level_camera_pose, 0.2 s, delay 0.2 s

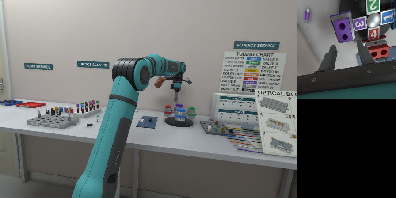R 205 172 1037, 0 100 -1, -15 -1 -99, 46. Base. Camera 312, 1 17 99, 100 -5 0
R551543509500600499485499401046 B500500500

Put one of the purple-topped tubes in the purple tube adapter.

R521539511500600499481499402046
